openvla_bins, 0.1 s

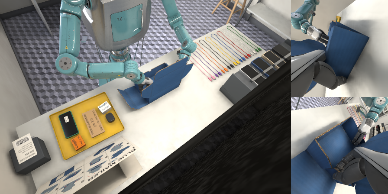R -4 -19 985, -7 75 65, 82 -32 47, 0, tips 15 39 124, 21 51 125, 5 51 123. L 187 -93 1070, 12 87 49, 78 -38 49, 4, tips 14 -36 124, 20 -53 125, 4 -55 126. Base. Camera 890, 6 -49 -87

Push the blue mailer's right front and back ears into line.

128 128 128 128 128 128 0 126 116 133 129 135 131 127 130 129 128 128 128 128 128 128 0 128 128 128 128 128 128 128 128 128 128 128 128
